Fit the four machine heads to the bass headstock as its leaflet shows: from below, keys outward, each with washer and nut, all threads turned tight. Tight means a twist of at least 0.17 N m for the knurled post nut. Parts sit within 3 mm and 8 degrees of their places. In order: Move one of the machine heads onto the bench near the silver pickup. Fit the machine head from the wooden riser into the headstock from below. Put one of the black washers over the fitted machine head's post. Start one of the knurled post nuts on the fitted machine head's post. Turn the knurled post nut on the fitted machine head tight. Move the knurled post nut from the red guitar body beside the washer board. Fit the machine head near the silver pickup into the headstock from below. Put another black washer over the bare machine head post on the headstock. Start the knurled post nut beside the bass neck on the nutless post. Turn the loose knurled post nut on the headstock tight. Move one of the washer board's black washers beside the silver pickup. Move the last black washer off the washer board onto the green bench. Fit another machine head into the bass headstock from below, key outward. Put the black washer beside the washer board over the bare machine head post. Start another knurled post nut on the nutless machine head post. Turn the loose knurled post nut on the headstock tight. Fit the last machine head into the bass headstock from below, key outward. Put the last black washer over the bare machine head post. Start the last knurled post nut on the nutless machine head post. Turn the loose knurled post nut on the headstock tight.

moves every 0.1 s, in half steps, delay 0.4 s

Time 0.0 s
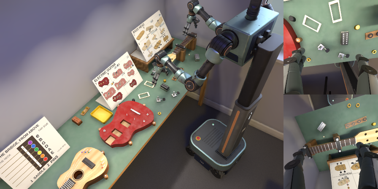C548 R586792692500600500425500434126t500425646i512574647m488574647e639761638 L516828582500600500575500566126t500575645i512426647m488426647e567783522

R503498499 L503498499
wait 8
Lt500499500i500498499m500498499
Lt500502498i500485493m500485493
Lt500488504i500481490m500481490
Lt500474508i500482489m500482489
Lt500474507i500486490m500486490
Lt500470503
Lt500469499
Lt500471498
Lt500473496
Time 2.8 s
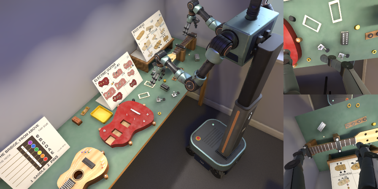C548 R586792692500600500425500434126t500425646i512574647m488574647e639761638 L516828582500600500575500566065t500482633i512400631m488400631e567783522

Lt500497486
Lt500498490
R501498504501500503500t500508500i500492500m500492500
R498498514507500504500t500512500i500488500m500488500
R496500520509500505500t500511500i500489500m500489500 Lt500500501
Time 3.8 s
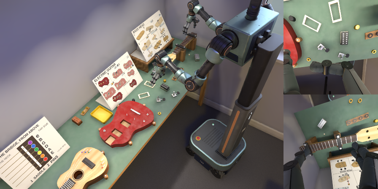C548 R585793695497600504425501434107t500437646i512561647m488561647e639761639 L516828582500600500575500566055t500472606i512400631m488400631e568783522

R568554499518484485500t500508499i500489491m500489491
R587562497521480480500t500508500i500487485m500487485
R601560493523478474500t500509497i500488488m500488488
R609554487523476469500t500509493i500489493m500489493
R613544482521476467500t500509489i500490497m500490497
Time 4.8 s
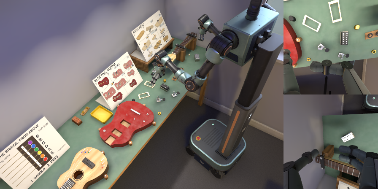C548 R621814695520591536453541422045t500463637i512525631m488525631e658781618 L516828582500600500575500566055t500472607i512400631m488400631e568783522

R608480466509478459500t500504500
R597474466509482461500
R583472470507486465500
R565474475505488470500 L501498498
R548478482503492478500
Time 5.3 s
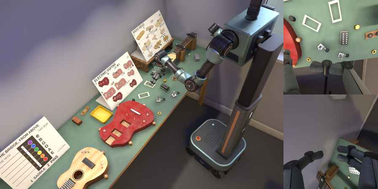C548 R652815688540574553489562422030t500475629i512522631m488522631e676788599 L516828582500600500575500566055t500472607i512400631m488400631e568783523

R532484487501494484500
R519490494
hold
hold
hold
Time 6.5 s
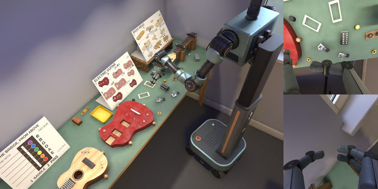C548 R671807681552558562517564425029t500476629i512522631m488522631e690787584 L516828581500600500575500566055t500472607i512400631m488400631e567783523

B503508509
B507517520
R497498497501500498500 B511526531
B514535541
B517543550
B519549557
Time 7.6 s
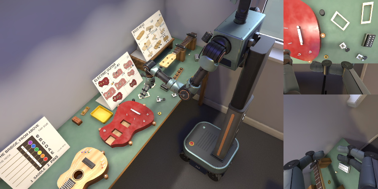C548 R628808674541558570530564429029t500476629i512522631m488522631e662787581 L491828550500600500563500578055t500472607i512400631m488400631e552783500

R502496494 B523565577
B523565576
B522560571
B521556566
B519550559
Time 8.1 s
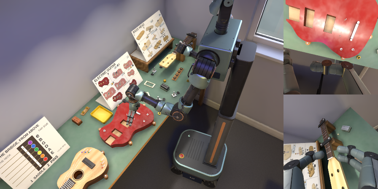C548 R563807648521558579548564440029t500476629i512522631m488522631e622787567 L465828491500600500540500592055t500472607i512400631m488400631e537783460

B517544551
B514537543
B511528534
B508519524
B505510512
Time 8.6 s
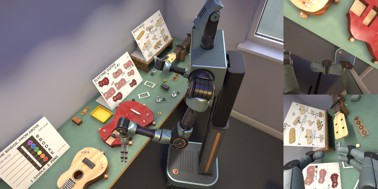C548 R510807607501558582561564454029t500476629i512522631m488522631e588787544 L455828430500600501515499599055t500472607i512400631m488400631e533783419

hold
hold
hold
hold
hold
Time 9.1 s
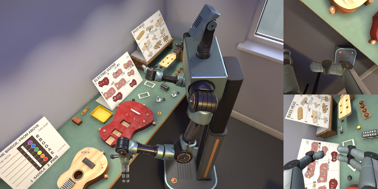C548 R491807585491558581566564461029t500476629i512522631m488522631e575787532 L456828404500600501504499600055t500472607i512400631m488400631e534783401

hold
hold
hold
hold
hold
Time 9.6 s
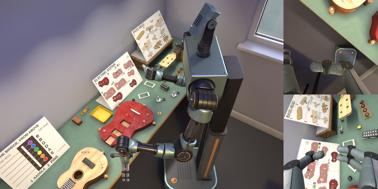C548 R491807586491558581566564461029t500476629i512522631m488522631e575787532 L456827405500600500504500600055t500472607i512400631m488400631e534783401

hold
R502506501e498508499 L502506501e497508501
R502520501e498520499 L502520501e497520501
R502534501e498534499 L502534501e498534499
R502544501e500542500 L502544501e500542500
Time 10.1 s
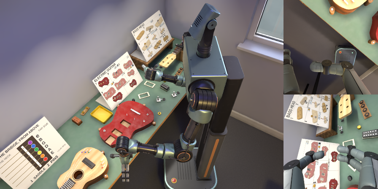C548 R491807586491558581566564461029t500476629i512522631m488522631e575787532 L456827405500600500504500600055t500472607i512400631m488400631e534783401

R502552501e500544500 L502550501e499544502
R502550501e499542502 L502548501e499544502
R502542501e499542502 L502542501e499542502
R502538501e498542499 L502538501e500542500
R502538501e498542499 L502538501e498542499
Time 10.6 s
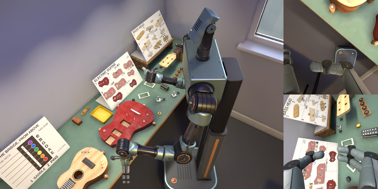C548 R491814586491558581566564461029t500476629i512522631m488522631e575793532 L456835404500600500504500600055t500472607i512400631m488400631e534789401

R502542501e498544499 L502540501e498542499
R502540501e498542499 L502540501e498542499
R502542501e500544500 L502540501e500542500
R502538501e498542499 L502538501e500542500
R502536501e498542499 L502536501e498542499
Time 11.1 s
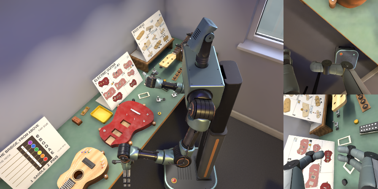C548 R491827586491558581566564461029t500476629i512522631m488522631e575804532 L456847405500600500504500600055t500472607i512400631m488400631e534801402

R502524501e496540499 L502524501e497538497
R502510501
L502500501
hold
hold
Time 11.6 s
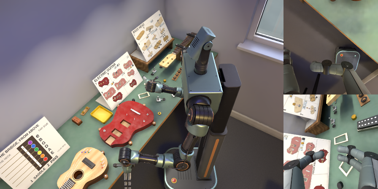C548 R491838586491558581566564461029t500476629i512522631m488522631e575816532 L456858405500600500504500600055t500472607i512400631m488400631e534812401

hold
R506510513504496493500
R513522525509490486500
R519536544514482477500 L502498501
R527544559518476470500
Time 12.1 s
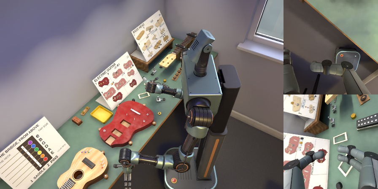C548 R491839586491558581566564461029t500476629i512522631m488522631e574818532 L456859405500600500504500600055t500472607i512400631m488400631e534814401

R537552575521472461500
R543554588523470455500
R548548593523472455500
R551542594522472457500
R546532586519476460500
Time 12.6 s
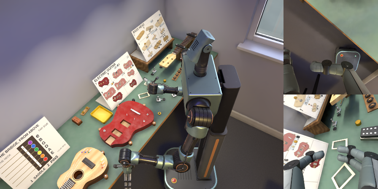C548 R495846594490551585579556476029t500476629i512522631m488522631e580818542 L456859404500600500504500600055t500472607i512400631m488400631e534814401

R542524579516480463500
R534514564514486471500
R530508552511488478500
R520504536507492485500
R513502523504496489500
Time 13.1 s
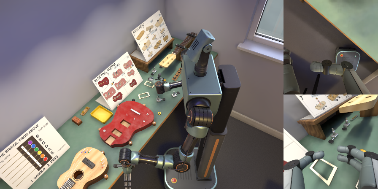C548 R507858619485538591598520507029t500477629i512522631m488522631e590809567 L456859405500600500504500600055t500472607i512400631m488400631e534814401

R507500511502498494500
hold
hold
hold
hold
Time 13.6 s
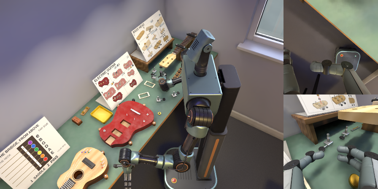C548 R513860631483533593598500518029t500477629i512522631m488522631e593804577 L456859405500600500504500600055t500472607i512400631m488400631e534814401

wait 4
R501498498
hold
hold
hold
R495498515
R489500534
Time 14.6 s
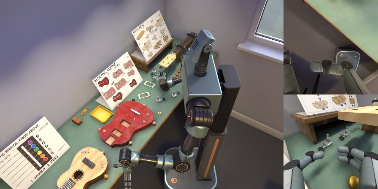C548 R513860631483533593598500518029t500477629i512522631m488522631e593803577 L456859405500600500504500600055t500472607i512400631m488400631e534814401

R481502551
R478504560500498500500
R479506558
R483506553
R490508545
R494510538
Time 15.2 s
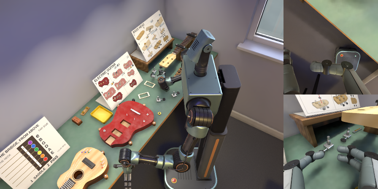C548 R510861638483533593598500518029t500477629i512522631m488522631e590802581 L456859405500600500504500600055t500472607i512400631m488400631e534814401

R497510528
R497508522
R498506518
R497504516
R499500510
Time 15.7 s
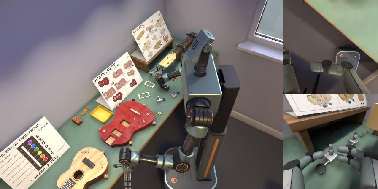C548 R506863651482533593598500519029t500477629i512522631m488522631e583801587 L456859405500600500504500600055t500472607i512400631m488400631e534814401

hold
R503498499
hold
Rt500503500i500496500m500496500
Rt500504500i500495500m500495500
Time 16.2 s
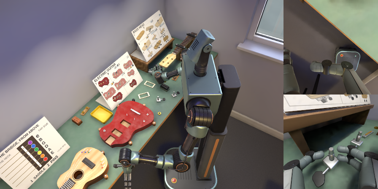C548 R505865656482533593598500519029t500477629i512522631m488522631e580802588 L456859405500600500504500600055t500472607i512400631m488400631e534814401

Rt500504500i500495500m500495500
Rt500503500i500495500m500495500
Rt500503500i500495500m500495500
Rt500503500i500495500m500495500
Rt500504500i500495500m500495500
Rt500504500i500495500m500495500
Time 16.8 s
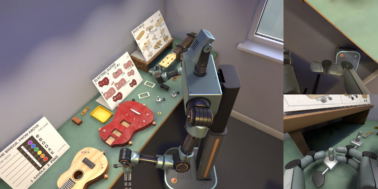C548 R505865656482533593598500519021t500480629i512518631m488518631e580802588 L456859405500600500504500600055t500472607i512400631m488400631e534814401

Rt500504500i500495500m500495500
Rt500501499i500499499m500499499
Rt500504497i500497497m500497497
Rt500507495i500494496m500494496
R502496501t500508495i500493496m500493496
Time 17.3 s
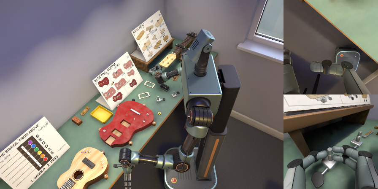C548 R505865656482533593598500519010t500484630i512511631m488511631e580802588 L456859405500600500504500600055t500472607i512400631m488400631e534814401

R502488501t500509495i500493496m500492496
R503480499
R501476498i500493497
R501478498i500494497
R501480496
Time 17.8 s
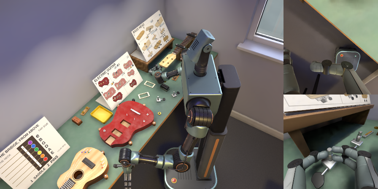C548 R505865657482533593598500519008t500485629i512510630m488510630e580802588 L456859405500600500504500600055t500472607i512400631m488400631e534814401

R504488489
R509492473
R510496455
R513498441
R515498435
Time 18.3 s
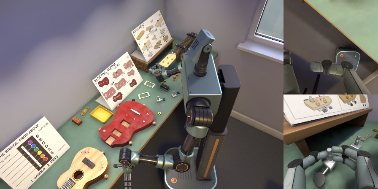C548 R505860656482533593598500519007t500486629i512509630m488510630e582798591 L456859405500600500504500600055t500472607i512400631m488400631e534814401

R515498433
R514498437
R512498445
R510496455
R509490467
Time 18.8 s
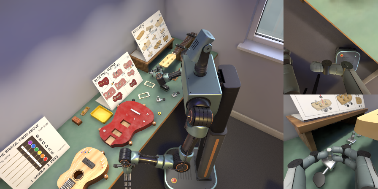C548 R507860644482533593598500519007t500486629i512509630m488510630e587801586 L456859405500600500504500600055t500472607i512400631m488400631e534814401

R506480477
R504470487
R504462495
R503458499499500502500
R503462499
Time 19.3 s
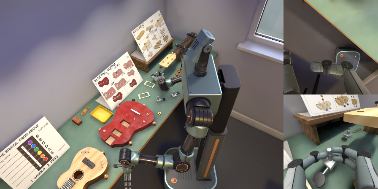C548 R510859631482533593598500519007t500486629i512509630m488510630e592804577 L456859405500600500504500600055t500472607i512400631m488400631e534814401

R511468493497502503500
R519476485492504506500
R537488478486508510500
R557500474482512509500
R582512480480516504500
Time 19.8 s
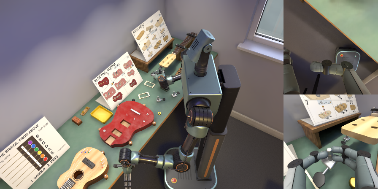C548 R511850629482533593598500519007t500486629i512509630m488510630e594800582 L456859405500600500504500600055t500472607i512400631m488400631e534814401

R594520488482518498500
R564514496489514496500
R525506500
hold
R500498500
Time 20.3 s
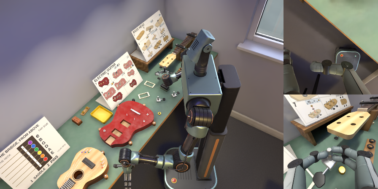C548 R523849624487544589599508510007t500486629i512509630m488510630e600790589 L456859405500600500504500600055t500472607i512400631m488400631e534814401

hold
R510500501498502499500
R548512514498510493500
R589522529499518485500
R608524543500522481500
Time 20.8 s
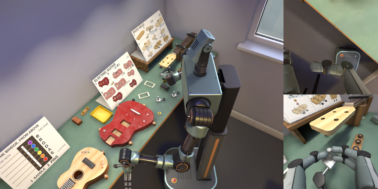C548 R531851624493549587600507504007t500486629i512509630m488510631e602785592 L456859405500600500504500600055t500472607i512400631m488400631e534814401

R609518552503522478500i500495498m500491495
R603510559507524479500
R602504567511526480500
R599496570512526481500
R599488572514528482500
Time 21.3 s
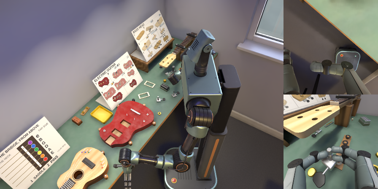C548 R547855630507549587600498493007t500486629i512509630m488510631e602778598 L456859405500600500504500600055t500472607i512400631m488400631e534814401

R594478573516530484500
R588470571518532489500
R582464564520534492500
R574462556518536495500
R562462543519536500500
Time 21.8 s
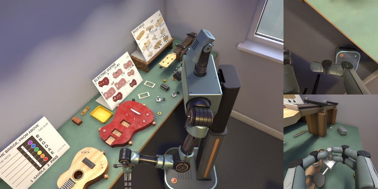C548 R574855647536537586593482469007t500486629i512509630m488510631e599769605 L456859405500600500504500600055t500472607i512400631m488400631e534814401

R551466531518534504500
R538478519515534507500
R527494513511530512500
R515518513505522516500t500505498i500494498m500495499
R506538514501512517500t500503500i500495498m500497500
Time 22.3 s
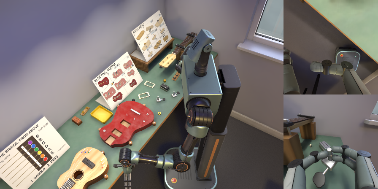C548 R595847664563521575578484439007t500486629i512509630m488510631e591762611 L456859405500600500504500600055t500472607i512400631m488400631e534814401

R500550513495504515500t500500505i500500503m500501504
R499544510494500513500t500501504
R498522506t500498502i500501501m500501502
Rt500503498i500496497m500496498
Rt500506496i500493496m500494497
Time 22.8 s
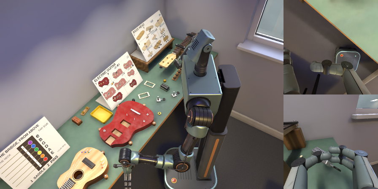C548 R602848668576523560563497422000t500494625i512503628m488503627e589765611 L456859405500600500504500600055t500472607i512400631m488400631e534814401

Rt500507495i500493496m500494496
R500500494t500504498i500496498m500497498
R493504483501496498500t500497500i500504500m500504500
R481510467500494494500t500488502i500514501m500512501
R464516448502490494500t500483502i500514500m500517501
